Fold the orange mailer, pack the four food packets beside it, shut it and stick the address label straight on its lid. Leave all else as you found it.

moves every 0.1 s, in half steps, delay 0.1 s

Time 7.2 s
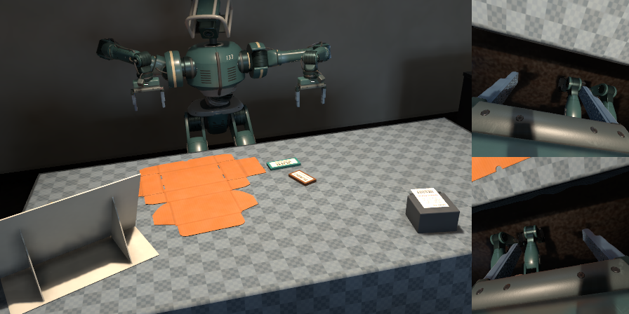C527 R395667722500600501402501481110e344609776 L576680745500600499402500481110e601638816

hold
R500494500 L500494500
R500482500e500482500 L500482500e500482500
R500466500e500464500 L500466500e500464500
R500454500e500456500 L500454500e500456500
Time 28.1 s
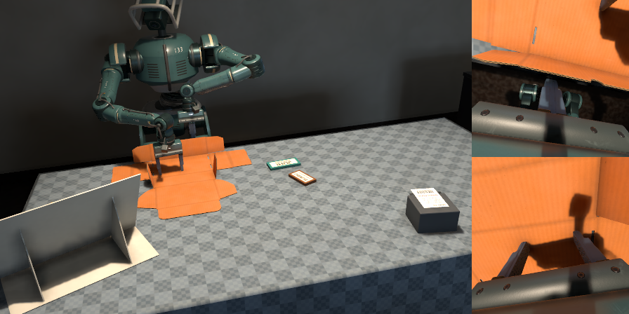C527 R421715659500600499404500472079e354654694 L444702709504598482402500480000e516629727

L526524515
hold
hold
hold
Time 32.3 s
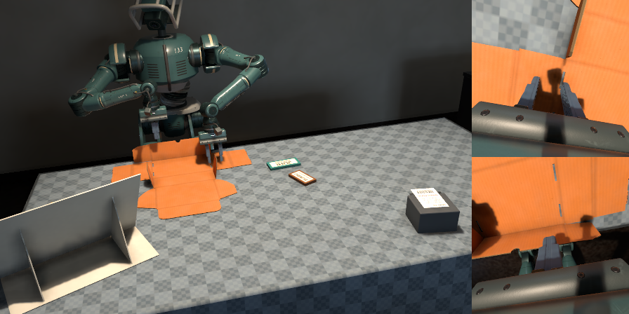C527 R404689695501600494402500478000e328646696 L465710670505598480402502482047e515628726

R485564561e486530517 L480502498500500500520
R494590531500504500500e489542520 L480500498
R500594504497504499500 L478500500500500500520
R498562496 L477500508
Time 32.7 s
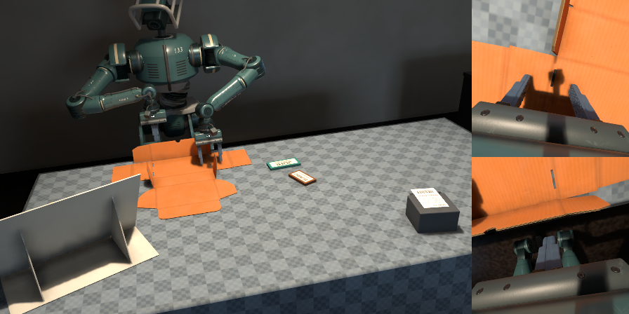C527 R401704705502600492402500482000e326654700 L460710669506598480402502482075e512628724

R499520498 L478502514500500500520
L478506516
L478510516
L486516508
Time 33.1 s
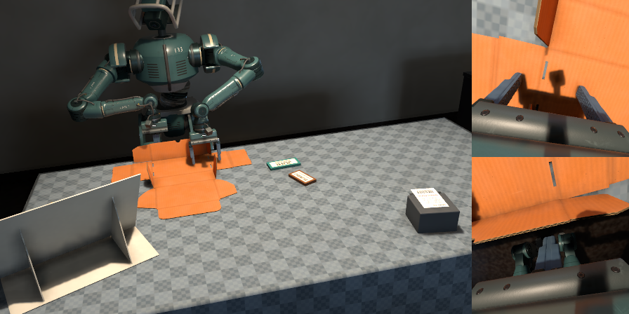C527 R401709705502600491402500482000e325655701 L456711672506598480402502482100e510629722

L495518504
L501512502
L501510502
hold
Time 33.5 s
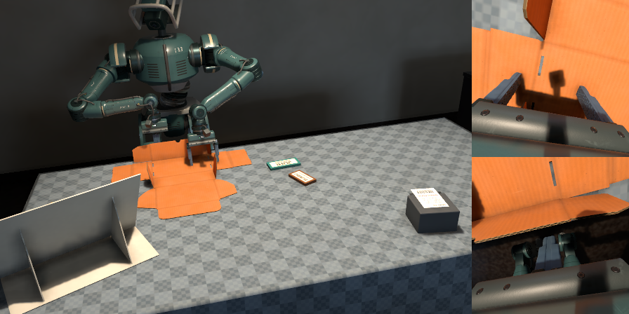C527 R401709705502600491402500482000e325655701 L454712672505598480402501482100e510630722

hold
R462502483496500500500 L501516502
R429502467491500499500 L501524502
R426502453493500499500
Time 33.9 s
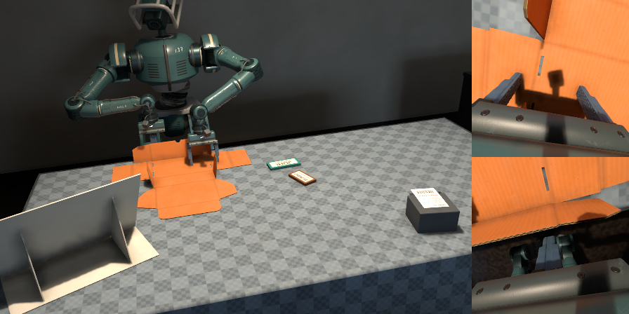C527 R396709702502599489402500482000e322654702 L454713672504598479402500482099e510630722

R442502440
R463500424500500496500
R487500419502500490500
R513500418510500487500e508488488
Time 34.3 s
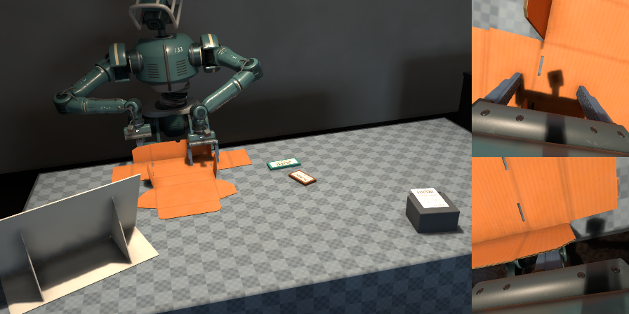C527 R386709686506599488402504482000e309649708 L454713672504598479402500482099e510631723

R535500429514498487500e530494474
R558500443518498490500 L501524502
R576500463521500493500
R580504490522500501500
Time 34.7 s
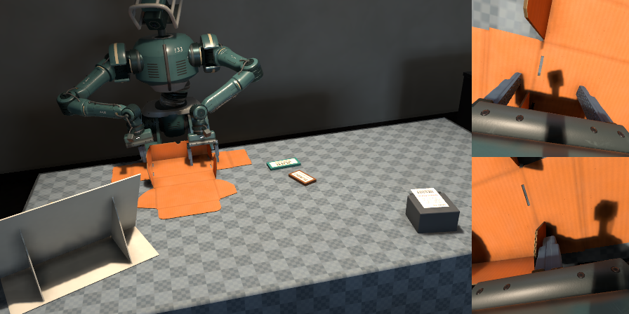C527 R397709675514599502402514483000e320649701 L454713672504598479402500482099e510631723

R575508512519500509500
R562512528514500512500
R546514537510500513500
R529516542505498513500
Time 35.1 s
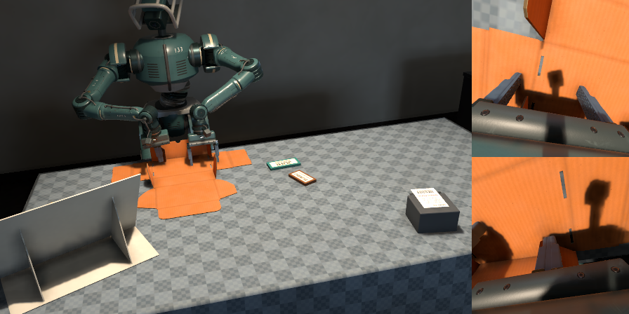C527 R411711680505599513402507484000e336652696 L454713672504598479402500482099e510631723

R517514534502498510500
R492508492499500498500
R471500452496502484500e457490507
R448500444490502482500
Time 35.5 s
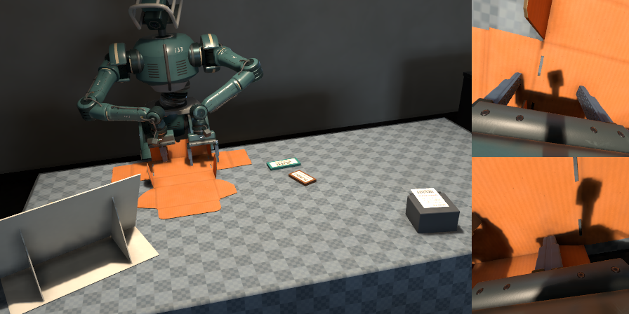C527 R410713680506599512402508484000e335652696 L454713672504598479402500482099e510631723

R436500458485500485500
R435502480483500492500
R440498493486502497500
R460482493493508503500
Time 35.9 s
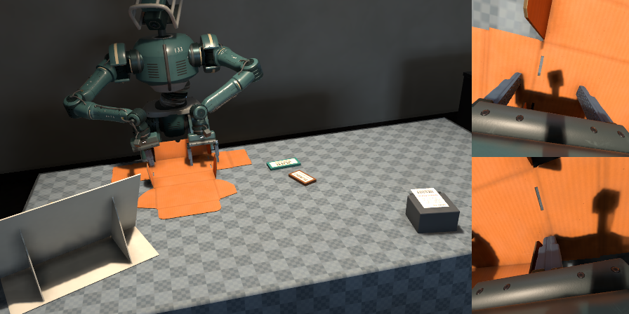C527 R398712674513599502402513483000e323651700 L454713672504598479402500482099e510631723

R482464484501514508500
R493458479505518511500
R494456476505522511540
R496454476507538510540
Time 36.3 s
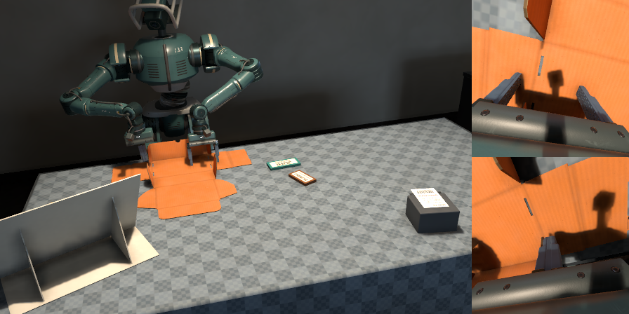C527 R393703670506600501400507496001e320646699 L454713672504598479402500482099e510631723

R502450473506554508540e524472479
R507454466505560507540
R511462459507562506540
R518474451508562508540
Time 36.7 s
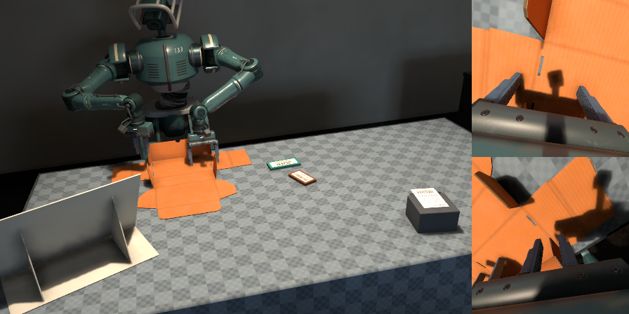C527 R395693664501600503408500539037e327642695 L454713672504598479402500482099e510631723

R522484445508562508540
R524494444505562507540
R524500444505562507540
R524504444505560507540
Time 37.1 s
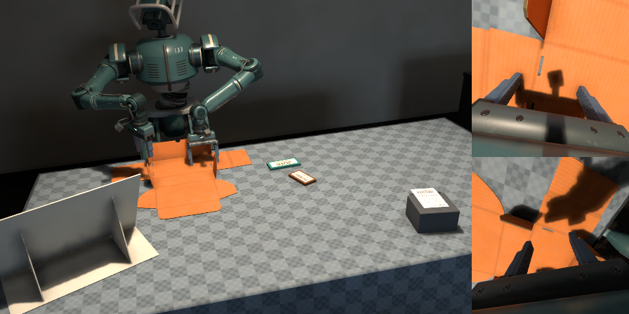C527 R400691652498600508437492577073e340640691 L454713672504598479402500482099e510631723

R525504442505560507535
R525504442505562507500
R523504447505558507500
R514504466502536506500
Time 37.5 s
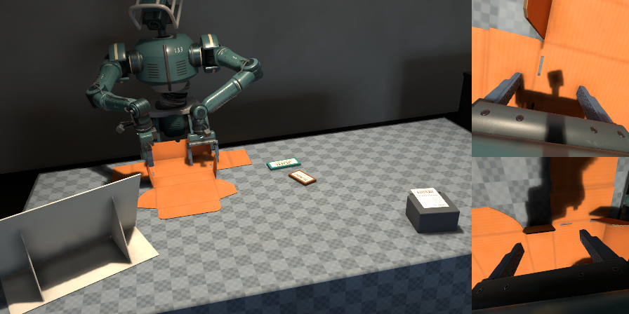C527 R405691642498599513473487595104e353639689 L454713672504598479402500482099e510631723

hold
R500504496
hold
R498510496
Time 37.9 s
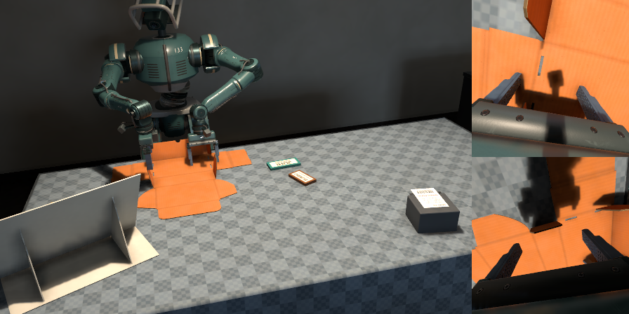C527 R406691639497599514483486598108e360637689 L454713672504598479402500482099e510631723

R493542494
R491578493e505526507
R497590499
R506578504499502498500
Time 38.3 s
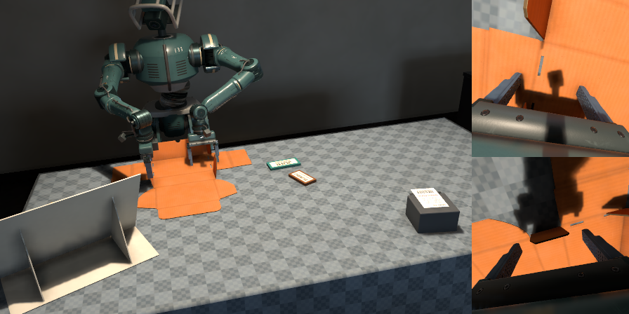C527 R405704639497599514483486598108e361642690 L454713672504598479402500482099e510631723

R505542513
R499500518502500499500
R492460523507500501500
R491436530512500502500
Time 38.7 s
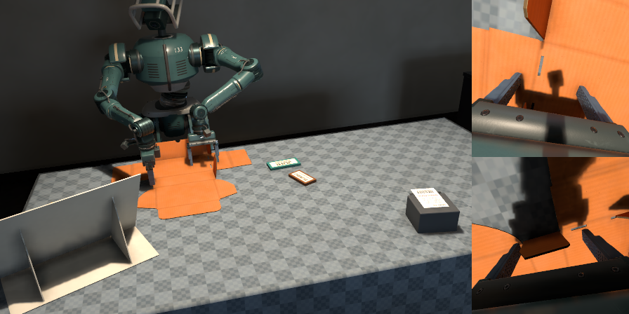C527 R405705643498599516483484597108e357644691 L454713672504598479402500482099e510631723

R489432541514500503500
R489442555517500504500
R487458562514500503500e455492502 L503524501501500497500
R488476568
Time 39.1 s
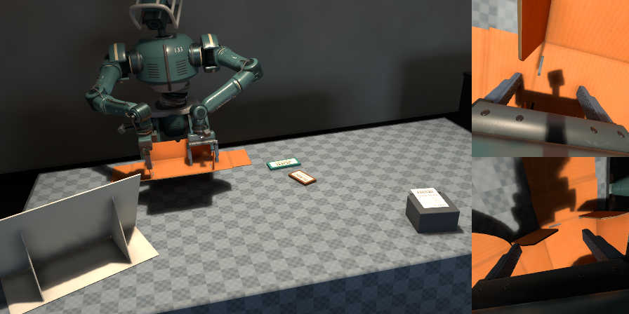C527 R402692653496597524484476596109e348641690 L454713672504598479402500483099e510631723

R489494566503500501500
R489508561500500500500
R491516550497500499500
R493522540496500500485
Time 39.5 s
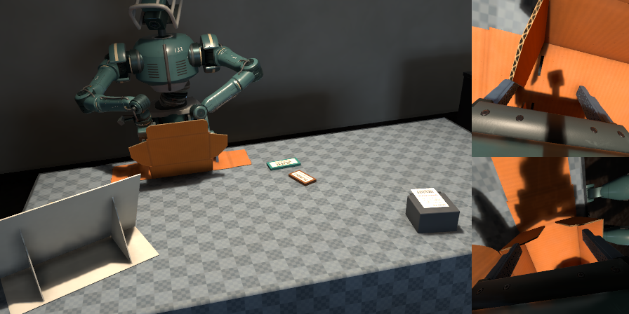C527 R400692666496598521483479596108e337644693 L454713672504598479402500483099e510631723

R498524520491500499500
R500526504488500497472
R500524496488500497500
R501524493487500499479
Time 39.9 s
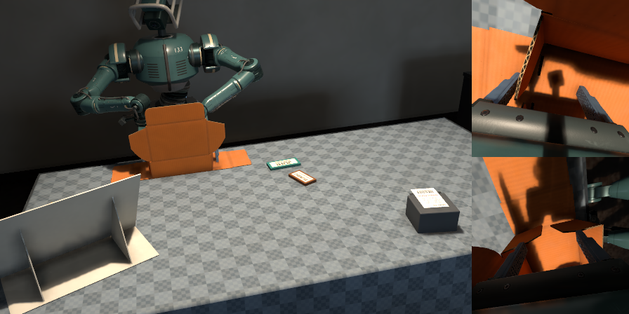C527 R399695669499599511483489598079e332647695 L454713672504598479402500483099e510631723

R503520492488500498500
R502518495490500498491
R500518496493500499500
R500516496
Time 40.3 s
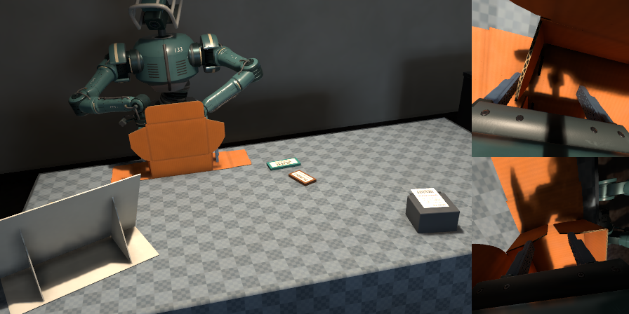C527 R400696667500600502483498599060e331647695 L454713672504598479402500483099e510631723

R499516498500500500500
hold
hold
L506506499499500498487
L509492496497500499473
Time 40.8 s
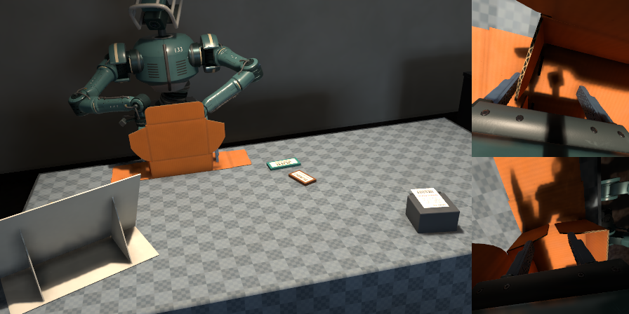C527 R400696667500600501483499599060e331647695 L454713672504598479402500483099e510631723

R500516500 L514490498496500500500
L516492502496500500470
L518500506495500498500
L517502504490500498474
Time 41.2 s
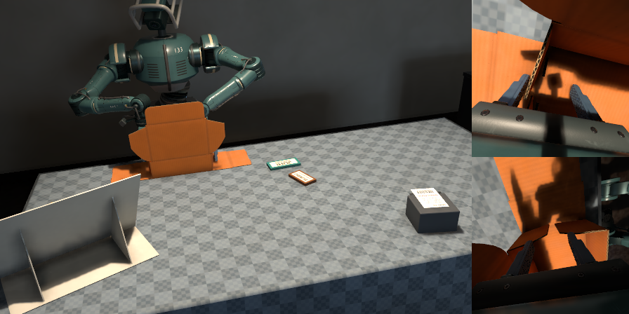C527 R400696667500600501483499599060e331647695 L457711673504597476402500483065e513629725

L514500503487500499500e515490511
L512500503484500498478e513494510
L505500502486500497500
L502502499488500497465
